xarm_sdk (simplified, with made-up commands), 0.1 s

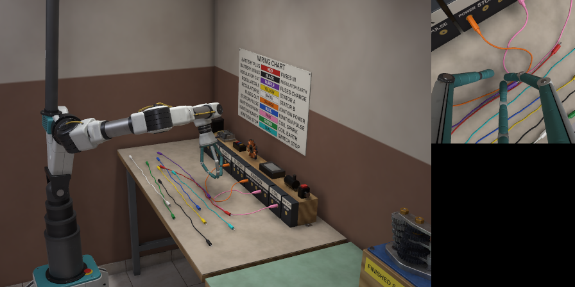R 646 -342 92, 11 -31 -94, -92 -38 1, 16, tips 0 -26 199, 7 4 200, -7 5 200. Base. Camera -322 -2151 997, 44 83 -34, 88 -47 0
arm.set_servo_cartesian([645.6, -342.3, 92.5, 179.1, -19.4, -67.3])
arm.set_gripper_position(77)
arm.move_thumb(0.0, -26.2, 199.5)
arm.move_index(7.3, 4.0, 199.8)
arm.move_middle(-7.0, 4.5, 199.7)
base.move(0.0, 0.0, 0.0)

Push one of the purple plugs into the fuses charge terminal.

arm.set_servo_cartesian([606.6, -323.6, 78.4, 179.5, -20.4, -89.5])
arm.move_thumb(0.0, -26.1, 199.6)
arm.move_index(7.4, 4.1, 199.8)
arm.move_middle(-7.0, 4.7, 199.8)
base.move(-0.1, 0.0, 0.0)
